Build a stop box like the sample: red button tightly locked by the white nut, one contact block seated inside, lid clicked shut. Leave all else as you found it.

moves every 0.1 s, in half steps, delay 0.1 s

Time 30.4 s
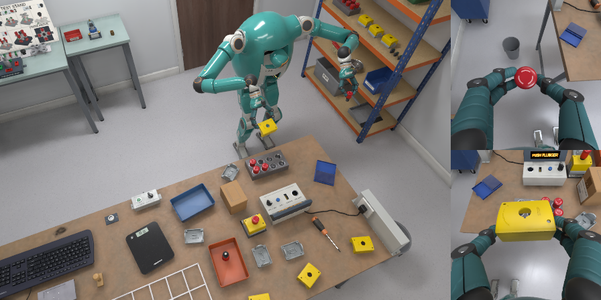C554 R556832540535572440413500450087t500447646i512551647m488551647e467816594 L684833597522572434405500468027t500522645i512478646m488479646e702812700

B507474500
B508473500
B509471500
B509470500
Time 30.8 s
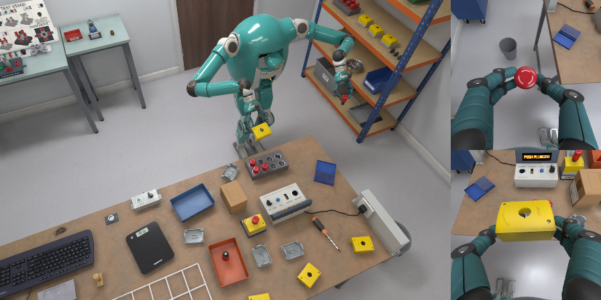C554 R547833532535572440413500450087t500447646i512551647m488551647e459816587 L675833590522572434405500468027t500522645i512478646m488479646e693812693

B509468500
B509467500
B510466500
B510465500
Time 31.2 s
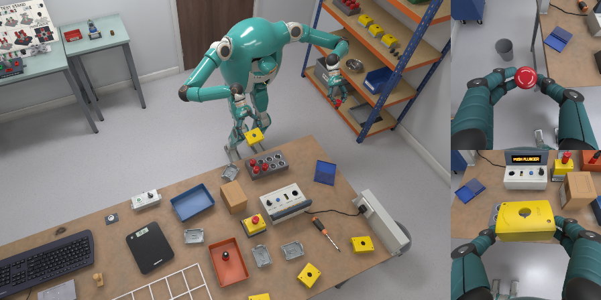C554 R536833523535572440413500450087t500447646i512551647m488551647e448816578 L664833580522572434405500468027t500522645i512478646m488479646e682812683

R500500500 B511464501
B511463501
B511462500
B511461500
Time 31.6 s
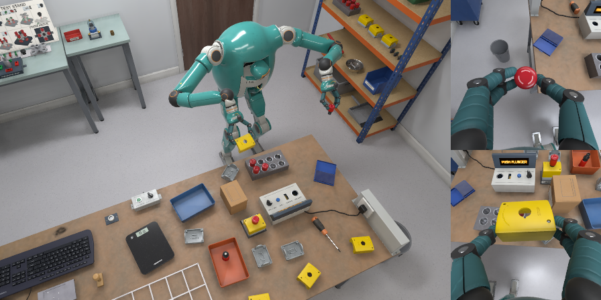C554 R524833512535572440413500450087t500447646i512551647m488551647e435816567 L652833570522572434405500468027t500522645i512478646m488479646e670812673

B511461500
B512460500
B512460500
B512459501
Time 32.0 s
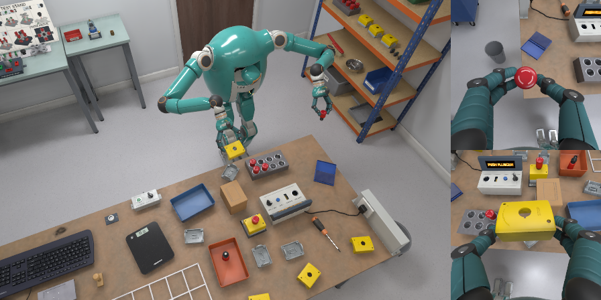C554 R510833501535572440413500450087t500447646i512551647m488551647e422816555 L638832559522572434405500468027t500522645i512478646m488479646e656812661

B512459501
B511460500
B511460500
B512460500
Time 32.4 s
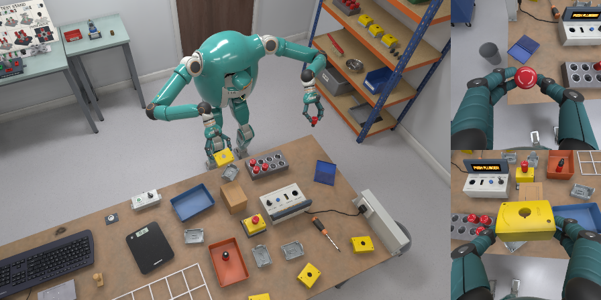C554 R496833489535572440413500450087t500447646i512551647m488551647e408816543 L624833547522572434405500468027t500522645i512478646m488479646e642812650

B512459500
B512460500
B511461501
B511461501
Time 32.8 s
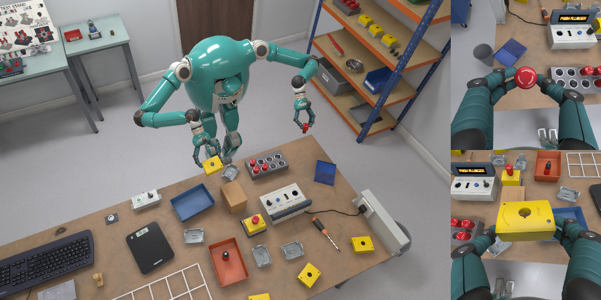C554 R482833477535572440413500450087t500447646i512551647m488551647e394816531 L610833535522572434405500468027t500522645i512478646m488479646e628812638

B511461500
B511462500
B511464500
B510465500
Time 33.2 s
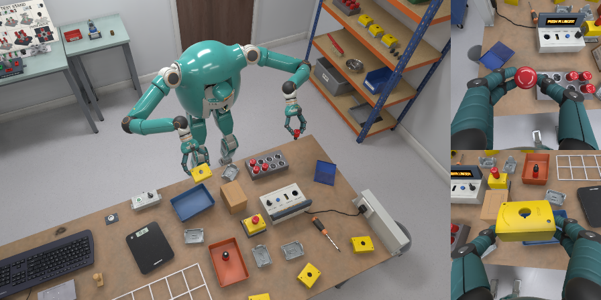C554 R469833466535572440413500450087t500447646i512551647m488551647e381816520 L597832524522572434405500468027t500522645i512478646m488479646e615812627

B510466500
B510467501
B510467501
B509469500
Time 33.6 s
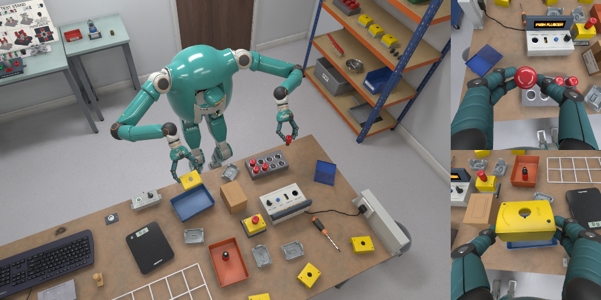C554 R458832456535572440414500450087t500447646i512551647m488551647e369816510 L585832514522572434405500468027t500522645i512478646m488479646e603812617

B508471500
B508472500
B508474500
B507476500
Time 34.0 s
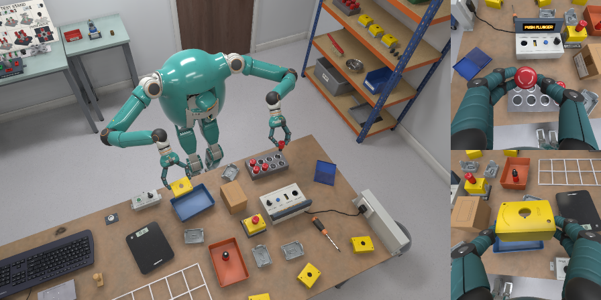C554 R447832447535572440414500450087t500447646i512551647m488551647e359816501 L575833505522572434405500468027t500522645i512478646m488479646e593812608

B506477500
Lt500485495m500509497 B506478500
B506480500
B505483501
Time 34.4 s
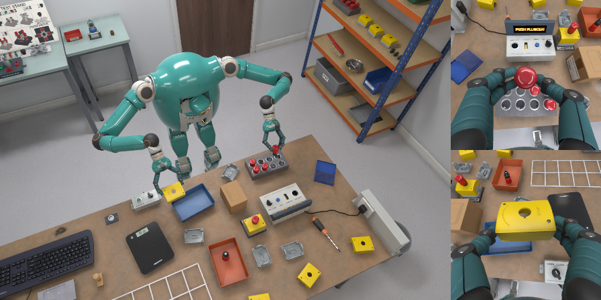C554 R439833440535572440414500450087t500447646i512551647m488551647e351816494 L567833498522572434405500468027t500522645i512478646m488479646e585812601

B504485501
B504486500
B504488500
B503490500
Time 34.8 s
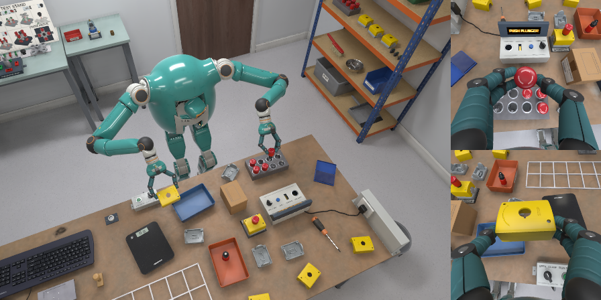C554 R434833435535572440414500450087t500447646i512551647m488551647e345816489 L562833494522572434405500468027t500522645i512478646m488479646e579812596

B502492500
B502495500
B501497500
hold
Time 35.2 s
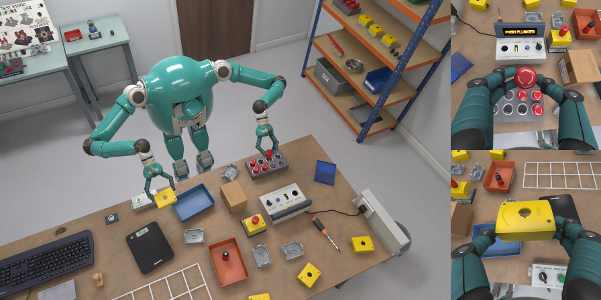C554 R431833433535572440414500450087t500447646i512551647m488551647e342816487 L559832491522572434405500468027t500522645i512478646m488479646e576812594

hold
hold
R509488498496490505500 L493494500501500514500
R518474497493480510500 L483486500504502532500
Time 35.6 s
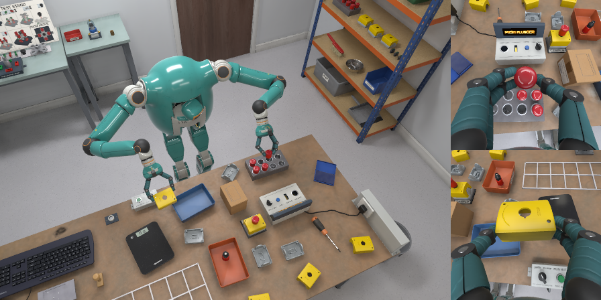C554 R431833433535572440414500450087t500447646i512551647m488551647e342816486 L559832491522572434405500468027t500522645i512478646m488479646e576812594

R526462498489472516500 L474478502507502547500
R530456497487466520500 L470472503509502558500
R535450497484462522500 L467470502508502564500
R536448498484462522500 L467472502508502564500
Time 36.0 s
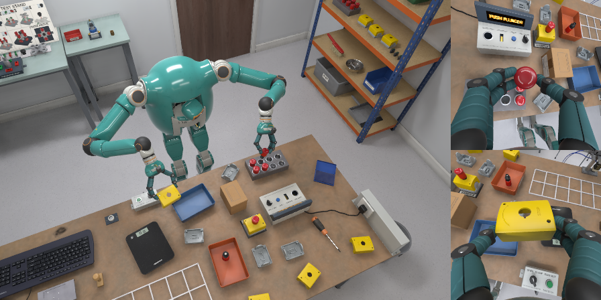C554 R436825432539571442426487434087t500447646i512551647m488551647e345811482 L553828491497578437410471468027t500522645i512478646m488479646e576812593

R538446497481460522500 L465472503508504564500
R539446499480460520500 L464472502509504563500
R540444500477462520500 L466472501512504563500e487534475
R540444500474462519500 L467472499514506562500
